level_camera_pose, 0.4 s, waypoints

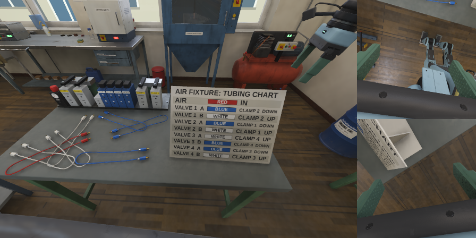R 408 181 419, -16 98 7, 39 0 92, 110. L -358 -17 147, 3 100 4, 100 -3 -2, 110. Base. Head 5 44. Camera 1371, 0 69 72, 100 0 0
R602545355484598507539500592110 L411496287503600504600497498110 B500500500 E500500

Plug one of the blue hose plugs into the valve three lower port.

L387502289523594524590470531110 E501500
